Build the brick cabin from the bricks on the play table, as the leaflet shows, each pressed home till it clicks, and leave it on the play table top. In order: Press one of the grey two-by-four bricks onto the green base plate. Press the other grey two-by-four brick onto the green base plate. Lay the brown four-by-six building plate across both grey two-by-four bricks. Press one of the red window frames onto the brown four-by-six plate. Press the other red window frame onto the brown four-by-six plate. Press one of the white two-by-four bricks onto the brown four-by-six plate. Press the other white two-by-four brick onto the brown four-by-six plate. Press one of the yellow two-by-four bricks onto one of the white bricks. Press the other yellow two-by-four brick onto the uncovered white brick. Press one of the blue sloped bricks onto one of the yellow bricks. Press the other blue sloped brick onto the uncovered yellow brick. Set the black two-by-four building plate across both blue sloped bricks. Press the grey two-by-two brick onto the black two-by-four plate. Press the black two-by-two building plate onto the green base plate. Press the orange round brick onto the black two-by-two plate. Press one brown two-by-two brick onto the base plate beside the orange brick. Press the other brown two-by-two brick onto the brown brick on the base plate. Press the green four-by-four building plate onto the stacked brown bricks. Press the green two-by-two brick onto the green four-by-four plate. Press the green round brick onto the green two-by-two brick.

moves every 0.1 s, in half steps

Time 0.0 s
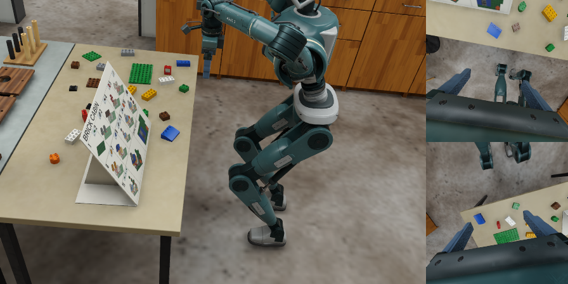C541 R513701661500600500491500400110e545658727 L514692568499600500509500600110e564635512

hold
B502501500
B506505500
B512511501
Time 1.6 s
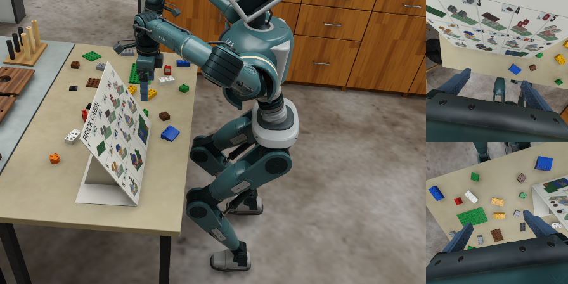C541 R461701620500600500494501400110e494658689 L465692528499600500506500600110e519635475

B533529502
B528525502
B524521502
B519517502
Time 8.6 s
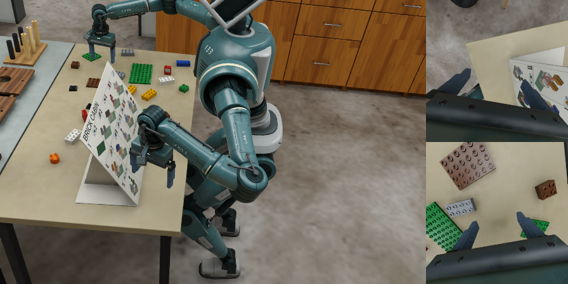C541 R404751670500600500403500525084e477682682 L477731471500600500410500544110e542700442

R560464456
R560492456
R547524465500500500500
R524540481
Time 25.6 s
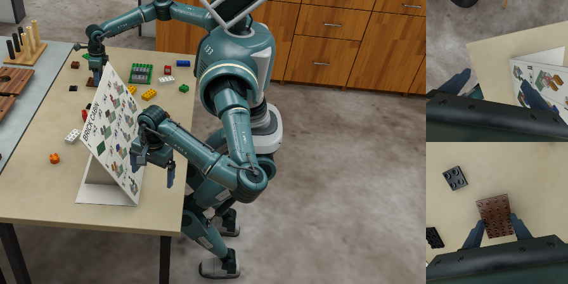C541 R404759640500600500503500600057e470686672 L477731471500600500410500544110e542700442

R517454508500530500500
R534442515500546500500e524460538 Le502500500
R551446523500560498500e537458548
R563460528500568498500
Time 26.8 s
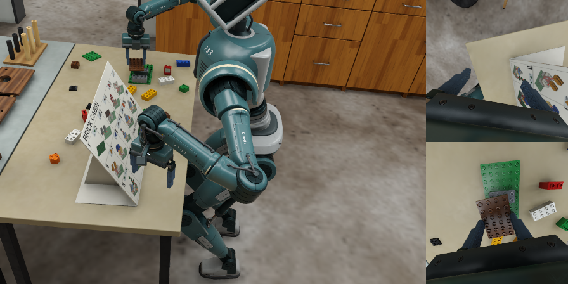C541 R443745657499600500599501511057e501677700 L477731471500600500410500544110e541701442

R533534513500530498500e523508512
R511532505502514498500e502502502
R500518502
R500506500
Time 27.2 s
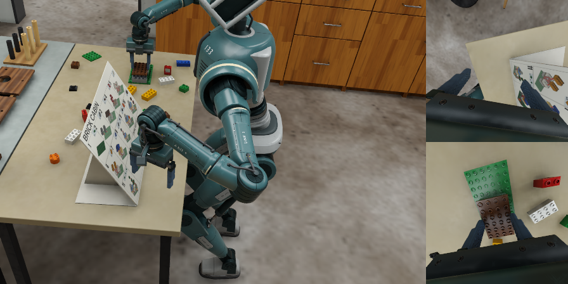C541 R446750658500600500600500501057e504678702 L477731471500600500410500544110e542700442

hold
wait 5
R500506498
R500514496
R500516498
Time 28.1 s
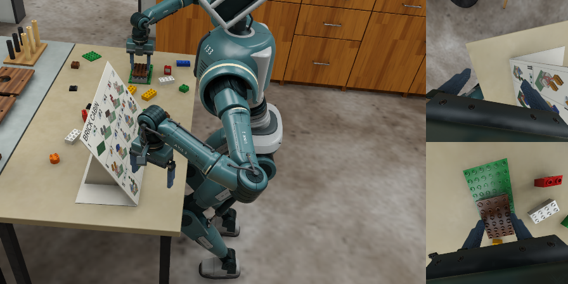C541 R446752658500600500600500501057e504679702 L477731471500600500410500544110e542700442

R500514500
R500516500
R500520500
R500526500
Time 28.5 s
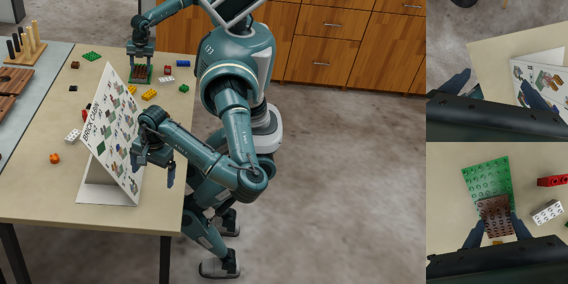C541 R446754658499600501600501501057e503679701 L477731471500600500410500544110e542700442

R500528500
R502530502
R502530502498500498500
hold
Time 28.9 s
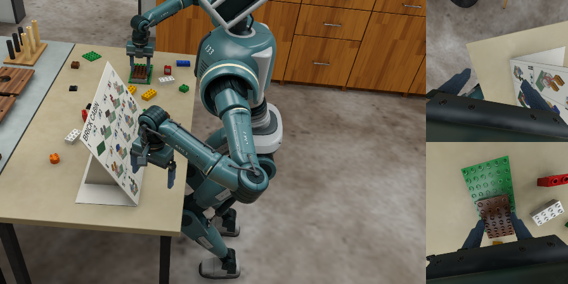C541 R446754658499600500600501501057e503679701 L477731471500600500410500544110e542700442

hold
R500532500
R500536500
R500538500
R502540502
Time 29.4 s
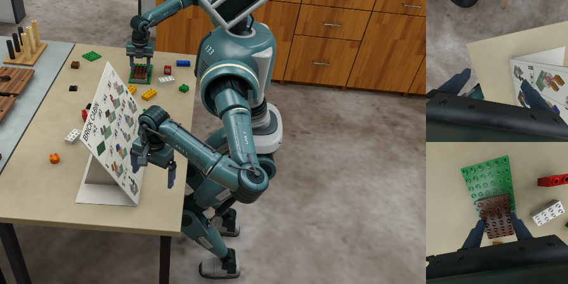C541 R446754657500600501600500501057e503680701 L477731471500600500410500544110e542700442

hold
hold
hold
R500518500
R500502502500500500510
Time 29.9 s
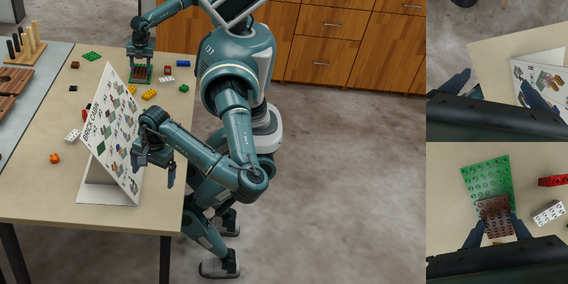C541 R446755657500600500600500501057e503680701 L477731471500600500410500544110e542700442

R500498500500500500508
hold
hold
hold
hold
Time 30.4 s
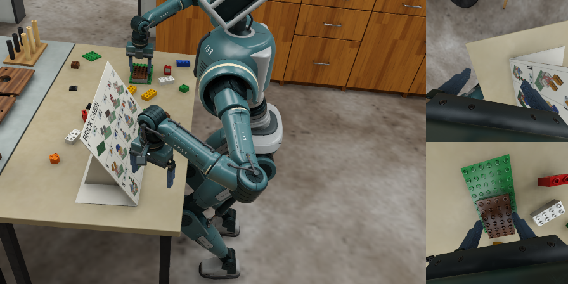C541 R446755657500600501600500501065e503680701 L477731471500600500410500544110e542700442

R502488502
R504474504500500500496
R519454508
R538442516500502500495
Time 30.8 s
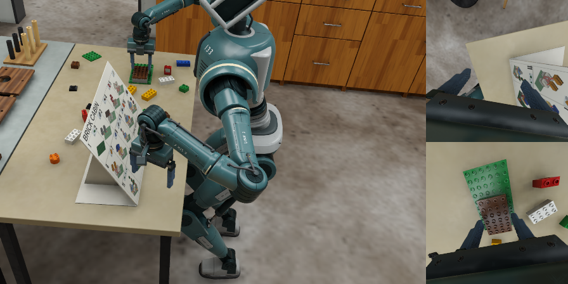C541 R447749658500600500600500501061e506679703 L477731471500600500410500544110e542700442

R563446530500504500500
R585462539500504498496
R593484543500504498500
R591502543500504500500
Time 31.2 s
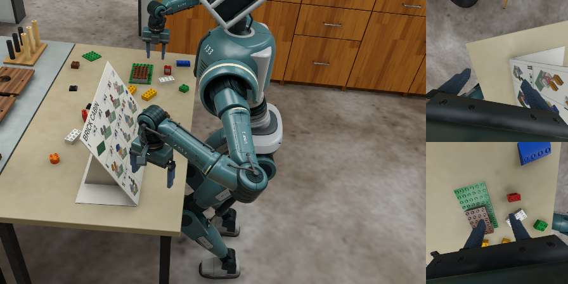C541 R465740666500600500600500498052e527680708 L477731471500600500410500544110e542700442

R570522533500504500500
R546538519
R523540508
R506532503500500498497
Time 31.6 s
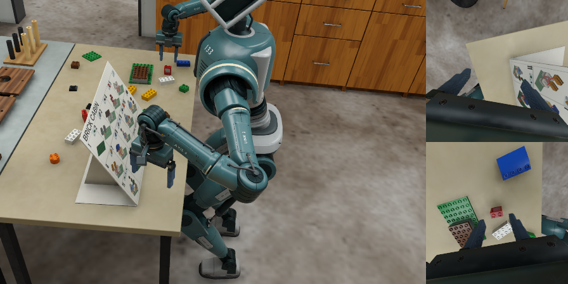C541 R476747671500600500600500496052e540683708 L477731471500600500410500544110e542700442

R500516502
R500506500
hold
hold
hold
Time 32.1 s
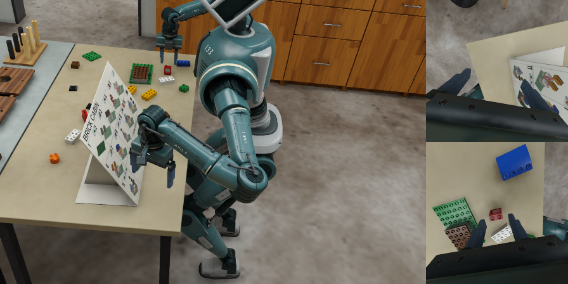C541 R476749671500600500600500496049e540683708 L477731471500600500410500544110e542700442

R498510498500502500500
R496520496500502500494
R498532496500502500500
R500540498500502500495
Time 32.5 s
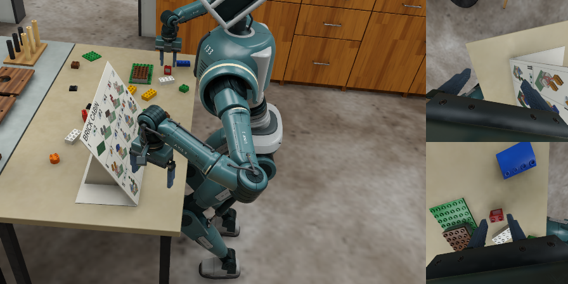C541 R475753670500600500600500495043e538683708 L477731471500600500410500544110e542700442

R500536498500502500500
R500528500
R498516500
R500506500500500502484
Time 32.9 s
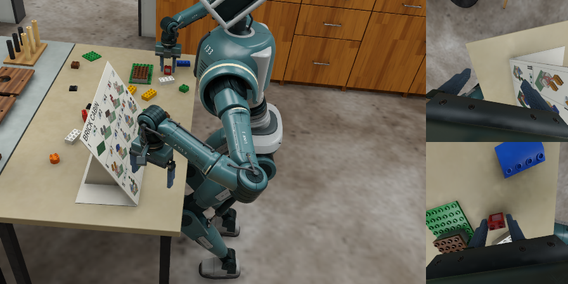C541 R475760670500600500600500494040e536683708 L477731471500600500410500544110e542700442

R500502500
R500502500
hold
hold
R500492500500492500490
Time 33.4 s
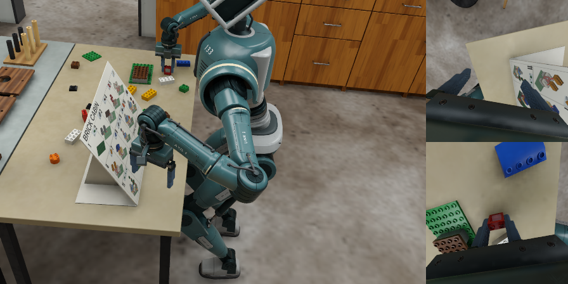C541 R475760670500600500600500494031e536683708 L477731471500600500410500544110e542700442

R498480500500482500500
R494462497500464500500
R487450491500446500500
R479452488500436500500
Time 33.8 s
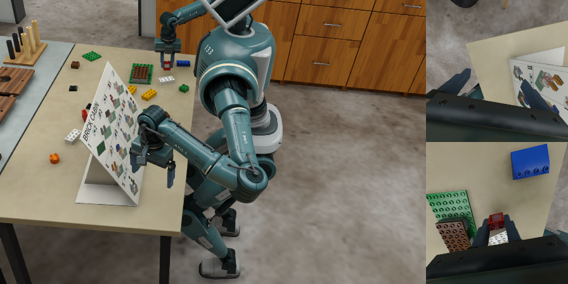C541 R474752670500600500598500521031e536683708 L477731471500600500410500544110e542700442

R472458485500430500500
R468466483502428500500
R464472482502428502500e455484497 Le500500500
R461478478500428500500
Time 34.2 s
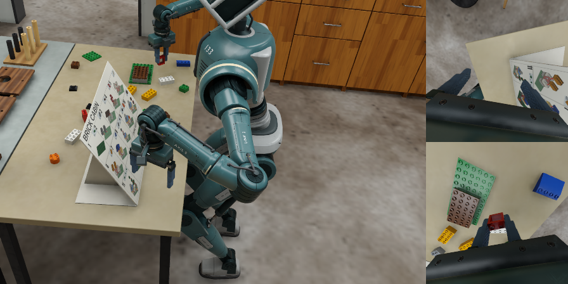C541 R467744666500600500573500568031e528681708 L477731471500600500410500544110e542700442

R460480478500428500500
R457486474500428500500
R455490475498428502500
R457506476498434502500
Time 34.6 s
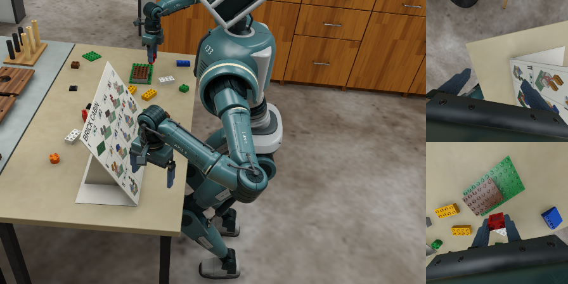C541 R457741660500600500527500596031e517677706 L477731471500600500410500544110e542700442

R464524480500446500500
R478530486500466500500
R493528495500484502500
R500518500500494502500
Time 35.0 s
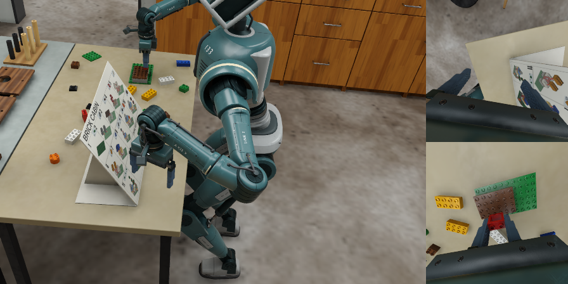C541 R452746657500600500499500600031e510678704 L477731471500600500410500544110e542700442

R502506500500498500500
hold
hold
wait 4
R500508502
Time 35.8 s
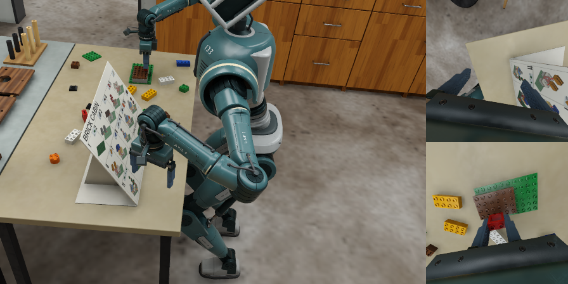C541 R452747657500600500498500600031e510678704 L477731471500600500410500544110e542700442

R502518504
R502518504500502500500
R500514500
R500516500
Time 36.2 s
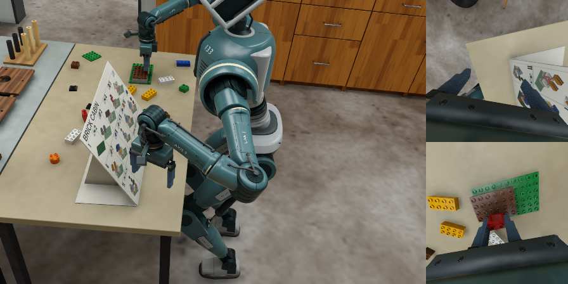C541 R453750658500600500499500600031e510679704 L477731471500600500410500544110e542700442

R500520500
R502522500e494500497
R502524500500500498500e496498498
R502526500
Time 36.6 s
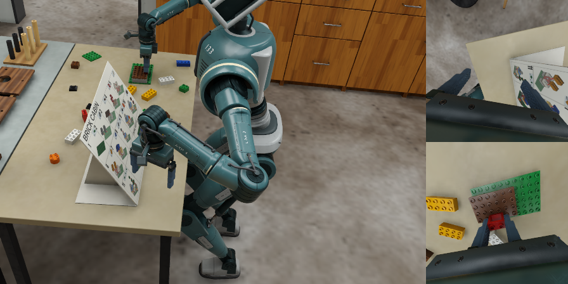C541 R452751658500600500499500600031e509678704 L477731471500600500410500544110e542700442

hold
hold
hold
R502512500
R502502500500500500510
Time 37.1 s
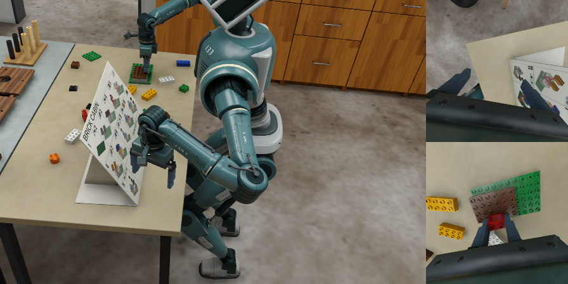C541 R452751658500600500499500600031e509679704 L477732471500600500410500544110e542700442

R500500500500500500508
hold
hold
hold
hold
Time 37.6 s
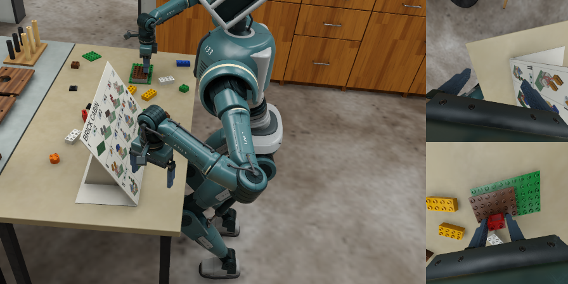C541 R452751658500600500499500600039e509679704 L477731471500600500410500544110e541700442

R502488500
R500470500
R500444500
R500422502
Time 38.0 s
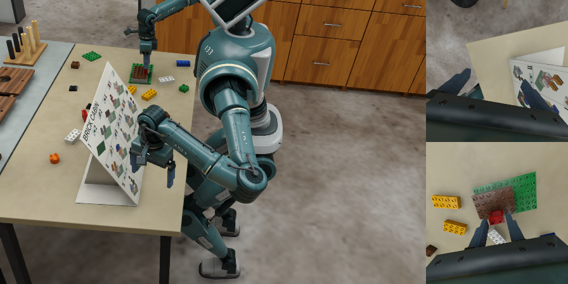C541 R453745658500600500499500600039e510677704 L477731471500600500410500544110e542700442

R500406502
R498396500
R498392500e498470496
R500392500e495466494
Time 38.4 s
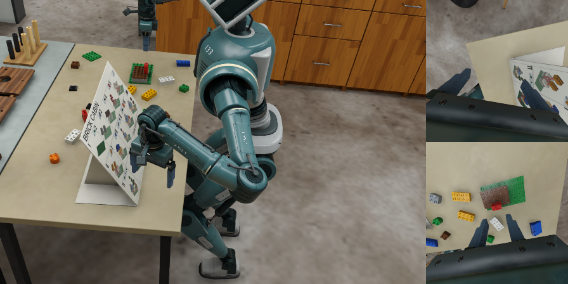C541 R452722658500600500499500600039e512672704 L477731471500600500410500544110e542700442

R500402500e493468493
R500414500e491470491
R500438500e491480493
R500464500
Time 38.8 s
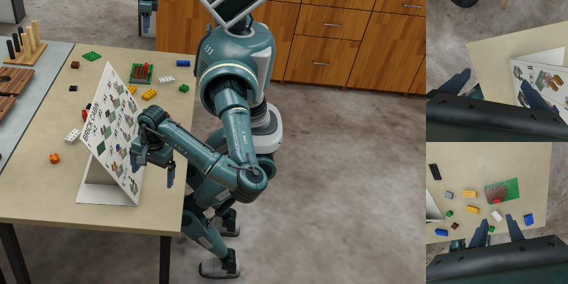C541 R453703658500600500499500600039e510666703 L477731471500600500410500544110e542700442

R500486502
hold
R498500500
hold
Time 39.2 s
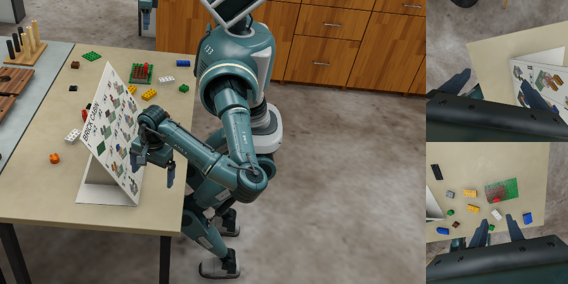C541 R453701658500600499499501600039e510666702 L477731471500600500410500544110e542700442

R500500500
R500490500e500488500 L500490500e502488500
R500474500e500472500 L500474500e502472500
R500460500e500460500 L500460500e502460500
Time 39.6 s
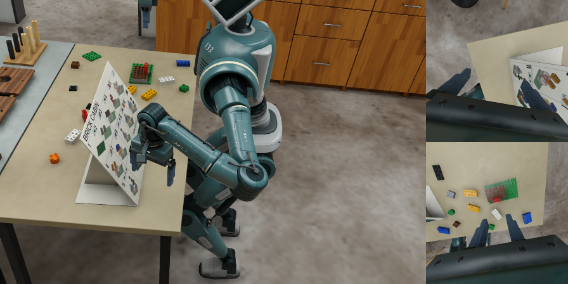C541 R453698658500600500499500600039e510663702 L477728471500600500410500544110e542697442

R500454500e500454500 L500452500e500456500
R500452500e500452498 L500450500e500454500
R500458500e500456500 L500458500e502454500
R500470500e500466500 L500470500e504464500
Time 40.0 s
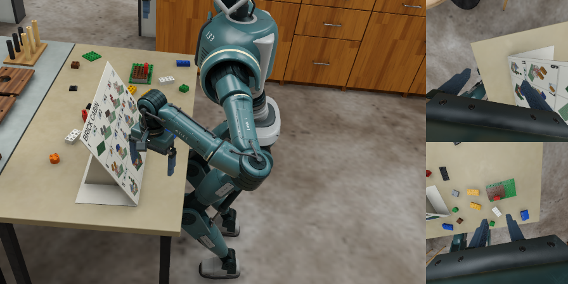C541 R453688658500600500499500600039e510653702 L477718471500600500410500544110e542687442

R500488500 Le502484500
hold
hold
hold
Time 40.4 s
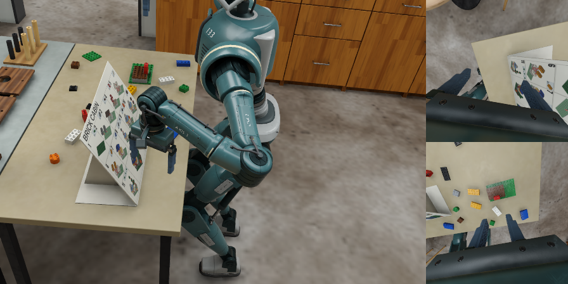C541 R453687658500600500499500600039e510651702 L477717471500600500410500544110e542685442

hold
B500500501
B500503508
B499508521
B499515537
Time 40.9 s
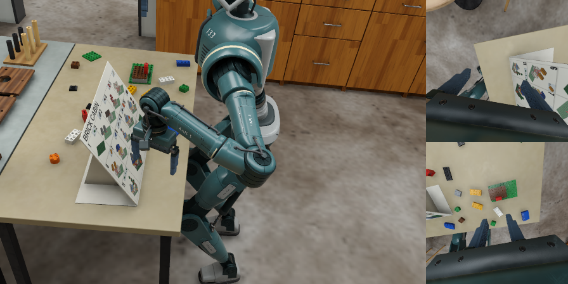C541 R450687654500600499496501600039e506651700 L480716468500600499409501542110e546685440

B499520550
B498524560
B498526567
R502498498 B498527570
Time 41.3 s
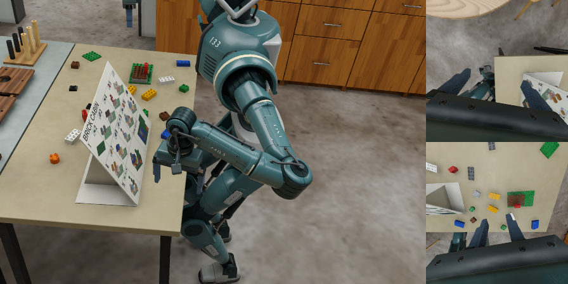C541 R438687626500600499479501598039e485651681 L500716448500600500403500525110e569685433

B498527570
B497525565
B498522556
B499518545
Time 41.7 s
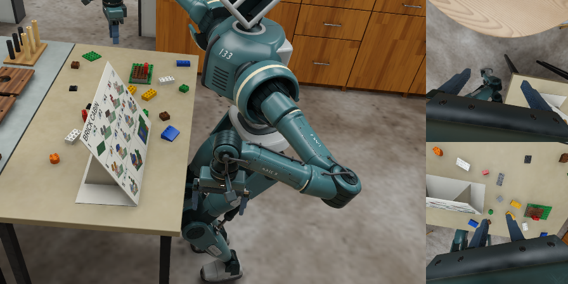C541 R431686592500600500460500592039e466651656 L526717431500600500400500506110e597685429

B499513533
B500507518
hold
hold
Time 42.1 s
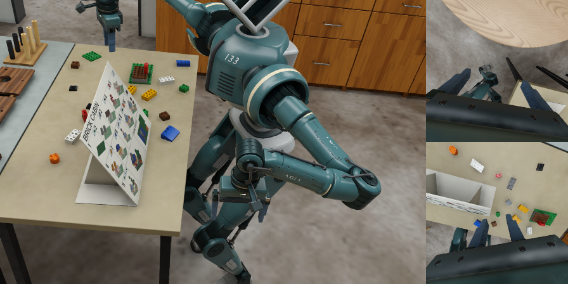C541 R430686581500600500454500589039e460651647 L536717426500600500400500499110e607685429

hold
hold
hold
hold
hold
